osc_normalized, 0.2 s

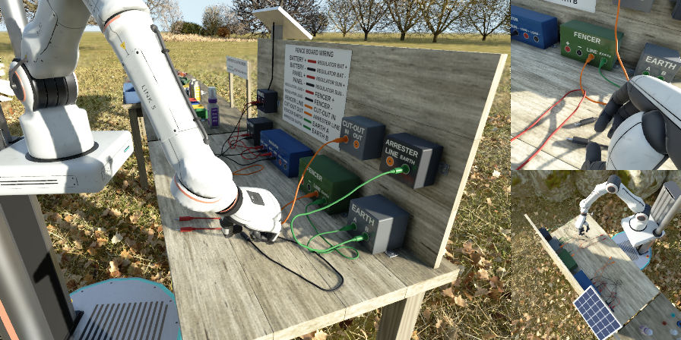R 541 -178 42, -15 39 -91, 94 35 -1, 8, tips 24 46 154, 25 89 157, 9 62 105, -14 57 94, -30 55 85. Base. Camera 520 -806 495, 6 91 -42, 100 -7 0

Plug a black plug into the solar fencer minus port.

[-0.022, 0.098, -0.093, 0.001, 0.002, 0.069, 0.89, 0.000, 0.000, 0.000, 0.000, 0.000, 0.000, 0.000, 0.000, 0.000, 0.000, 0.000, 0.000, 0.000, 0.000, 0.000, 0.000, 0.000, 0.000]
